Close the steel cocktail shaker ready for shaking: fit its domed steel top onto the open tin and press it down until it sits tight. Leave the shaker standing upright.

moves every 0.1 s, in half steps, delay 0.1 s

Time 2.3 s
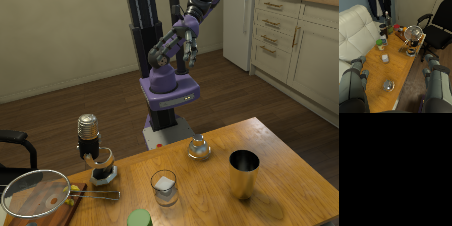C535 R495571433448560439426505568126t518426647i518574647m482574647r482426647e544551551

hold
R502508499503500498500t500506500i500494500m500494500r500506500
R505522496506500495500t500512500i500489500m500489500r500511500
R508542491511500492500i500489500m500489500r500511500
R514562489516500488500t500509499i500489499m500489499r500511499
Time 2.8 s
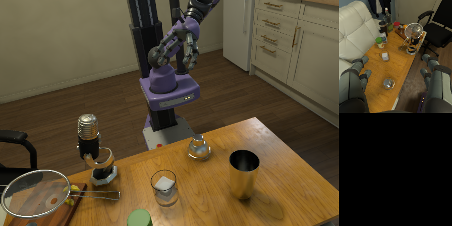C535 R496577432450564442427504568111t518437647i518564647m482564647r482436647e543549549

R519578485521498484500t500506500i500489500m500489500r500511500
R521588481525498481500t500505500i500489500m500489500r500511500
R521594481526498478500t500506500i500488500m500488500r500512500
R524596482526500478500t500507500i500489500m500489500r500511500
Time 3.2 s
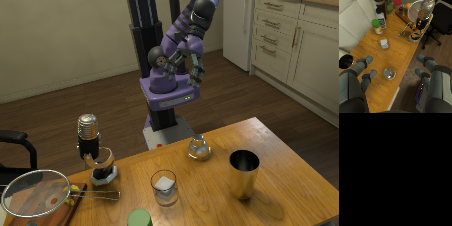C535 R501596428461580454426503568091t518444647i518551647m482551647r482449647e540544539

R524596482527500479500t500508500i500489500m500489500r500511500
R524596479527498479500t500508500i500495500m500495500r500505500
R524590479524498479500t500508500i500495500m500495500r500505500
R523580480523498480500t500509500
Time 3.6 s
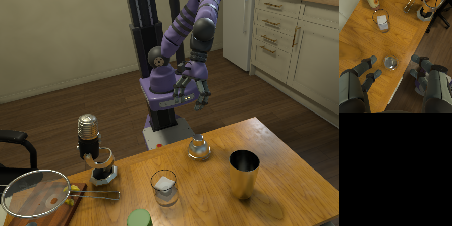C535 R506618424474592471427500568072t518454647i518542647m482542647r482458647e537542522

R522566483519498483500t500501500i500492499m500492499r500508499
R521554484515500486500t500512499i500478496m500478496r500522496
R516540488510500490500t500501500i500499500m500499500r500501500
R510526490507500492500t500502500i500506501m500506501r500494501
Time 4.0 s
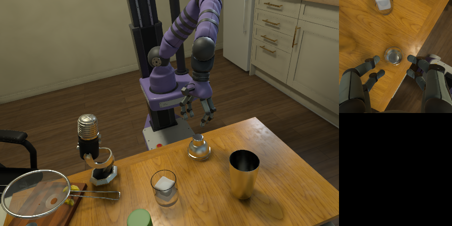C535 R511630421483597482426500568052t518461646i518529645m482529645r482471645e536543512

R505512494505500496500
hold
hold
hold
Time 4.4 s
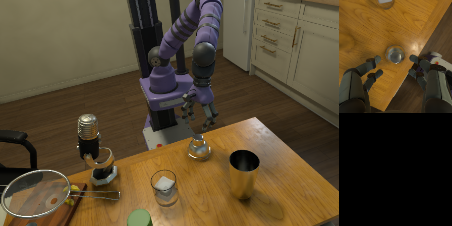C535 R512632420486598485426500568063t518460647i518539647m482539647r482461647e535545507

hold
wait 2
R497510500500498497500t500503500i500497500m500497500r500503500e490492493
R496522498501498492500t500505500i500495500m500495500r500505500
R494536495503500488500t500505500
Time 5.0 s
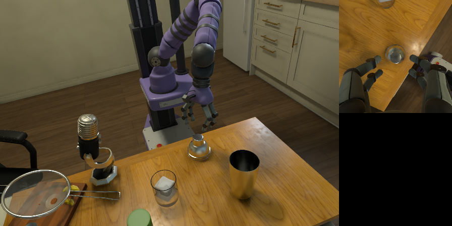C535 R512635420489598485426502567059t518463647i518538647m482538647r482462647e533544506

R492546493504500485500t500505500i500495500m500495500r500505500
R492550493505500484500t500505500i500495500m500495500r500505500
R494548495504498485500t500505500i500495500m500495500r500505500
R496542498502498489500t500505500i500495500m500495500r500505500
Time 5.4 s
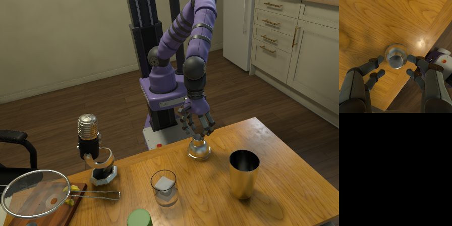C535 R511644419499599488426507567049t518468647i518533647m482533647r482467647e531544499

R497532500502500493500t500505500i500494500m500494500r500506500
R500522500t500505500i500494500m500494500r500506500
R500512500t500505500i500494500m500494500r500506500
R500504500t500505500i500494500m500494500r500506500
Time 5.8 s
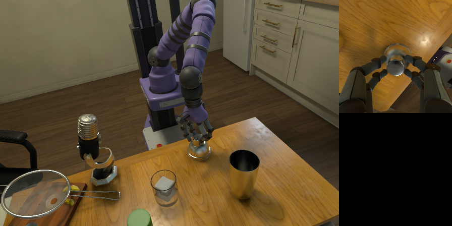C535 R510651419503599489426509567036t518474647i518527647m482527647r482473647e529546494

Rt500505500i500494500m500494500r500506500
R500500500t500505500i500494500m500500499r500501500
Rt500510496i500484494m500484494r500516494
Rt500519492i500473488m500471488r500528488
Rt500521491i500470486m500469487r500531486
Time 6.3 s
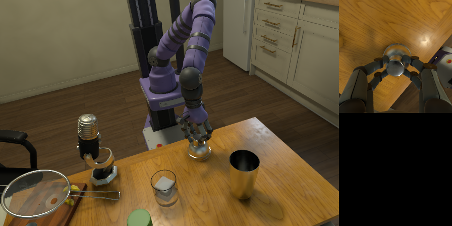C535 R510651419503599489426509567027t519479647i518522647m482523646r482477647e529546494

Ri500472487
Rt499519492
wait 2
R500496500e492492499
R500488500e492484499
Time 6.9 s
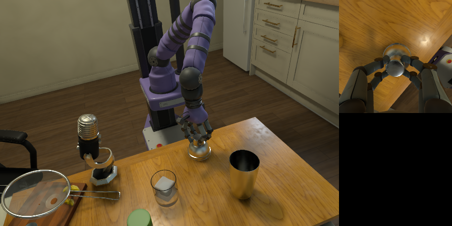C535 R510651419503599489426509567025t519480646i518521646m482522646r482478646e529546494

R500476500e497476500
R500466500e500466500
R500456500e501458502
R500448500t499521491i500468485m500468485r500533485e500454503
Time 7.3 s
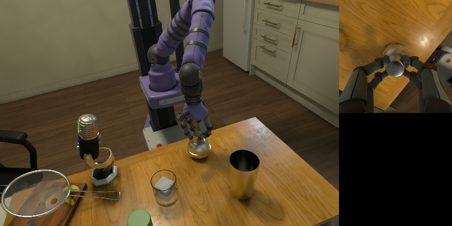C535 R510645419503599489426510567025t519480646i518521646m482522646r482478646e528538494

R500446500t499524489i500465482m500464482r500536482e498454504
R498452501t499525488i500463480m500462481r500538480e500458503
R498458501t499526487i500462479m500461479r500539479e500460500
R500460500e500460500
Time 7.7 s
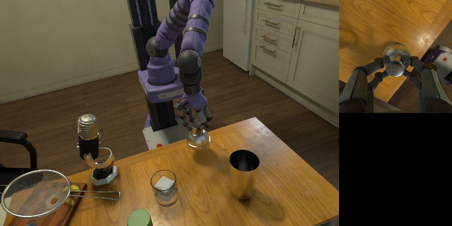C535 R510634419503599489426510567024t519480645i518520646m482522646r482479646e528529494

R500462500e499460498
R500460500e500460500
R498460501e500460500
R500460500e500460500
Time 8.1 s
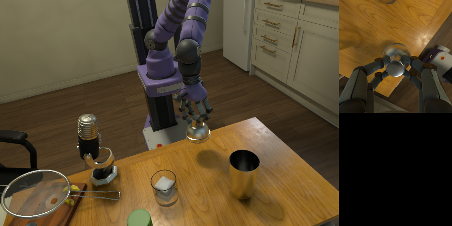C535 R510626419503599489426509567024t519481645i518521646m482522646r482479646e528522494

R500460500e500460500
R500460500e500460500
R501460502e500460500
R500458500e500460500
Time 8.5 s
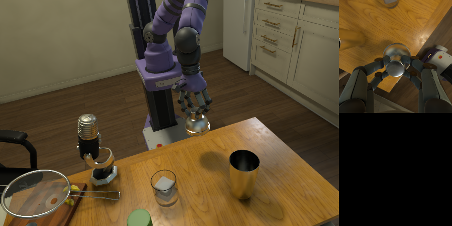C535 R510618419503599489426510567024t519481645i518521646m482522646r482479646e528513494

R498458501e500460500
R498460501e500460500
R500464500e500462497
R500472500e501464494
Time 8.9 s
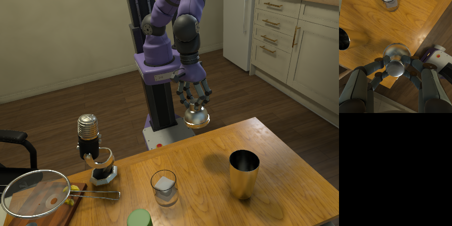C535 R510608419503599489426510567024t519481645i518521646m482522646r482479646e528502494

R500482500e502476496
Re502492499
hold
hold
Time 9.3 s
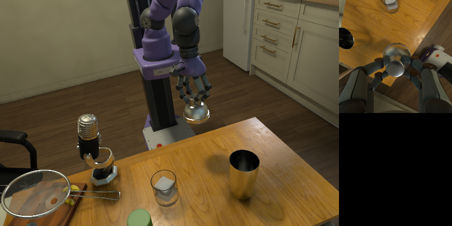C535 R510605419503599489426509567024t519481645i518521646m482522646r482479646e528499493

Rt499525488i501461478m501460479r501539479
hold
R503498498
R514498489497498502500
